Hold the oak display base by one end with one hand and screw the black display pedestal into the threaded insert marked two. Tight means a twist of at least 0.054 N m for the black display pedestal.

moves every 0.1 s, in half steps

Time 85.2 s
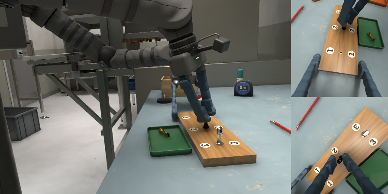C513 R537546385529596503443519420018e439465362 L535554416503571429400500496100e459509500

hold
R500500500513544501491
R500500500525586503500
R500500500535618503500e498510500
R500500500539630502500
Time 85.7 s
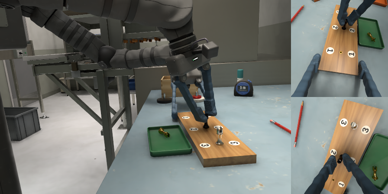C513 R537546385528596503414527457015e439465363 L535554416503571429400500496100e459509500

R500500500539632502500
R502500500540634504500
R502500500540634504500
R502500500539634502500
R502500500539634502500
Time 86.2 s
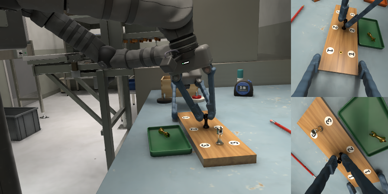C513 R537546385528596503418523552011e439467363 L535554416503571429400500496100e459508500

R502500500539634502500
R500500500540634504500
R500500500540634504500
R500498500538634504500
R500500500538634504500
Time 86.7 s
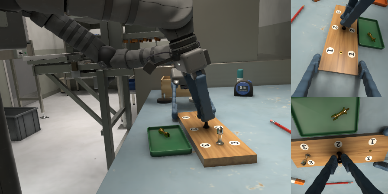C513 R537546385528596503496498600010e439467363 L535554416503571429400500496100e459509500

R500500500538634504500
R500500500539634502500
R500500500539634502500
R500502500540634504500
R500502500540634504500
